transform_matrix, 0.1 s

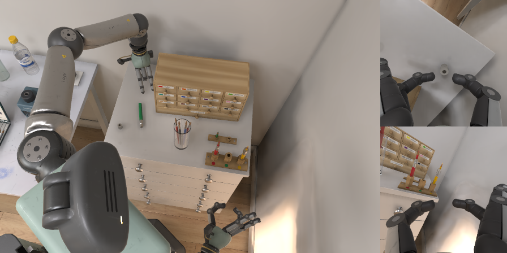R 399 -159 88, 95 30 8, 22 -84 50, 32, tips 0 -25 129, 23 99 132, 0 24 131, -23 101 131. L 585 511 34, 1 1 -100, 47 88 1, 31, tips 0 25 129, 23 -103 129, 0 -23 131, -23 -100 131. Base. Camera 86 -195 1125, 37 30 -88, 70 -71 5
right matrix: -0.214 0.221 0.952 0.399 0.461 -0.836 0.298 -0.159 0.862 0.502 0.077 0.088; gripper: 0.032; thumb: 0.000 -0.025 0.129; index: 0.023 0.099 0.132; middle: 0.000 0.024 0.131; ring: -0.023 0.101 0.131
left matrix: -0.881 0.472 0.008 0.585 0.472 0.881 0.009 0.511 -0.002 0.012 -1.000 0.034; gripper: 0.031; thumb: 0.000 0.025 0.129; index: 0.023 -0.103 0.129; middle: 0.000 -0.023 0.131; ring: -0.023 -0.100 0.131
base: 0.000 0.000 0.000

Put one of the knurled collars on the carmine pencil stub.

right matrix: -0.213 0.221 0.952 0.399 0.459 -0.837 0.297 -0.160 0.862 0.501 0.077 0.088; thumb: 0.000 -0.026 0.129; index: 0.023 0.104 0.128; middle: 0.000 0.025 0.130; ring: -0.023 0.103 0.128
left matrix: -0.881 0.472 -0.001 0.585 0.472 0.881 0.005 0.511 0.004 0.004 -1.000 0.030; middle: 0.000 -0.023 0.130; ring: -0.023 -0.103 0.128
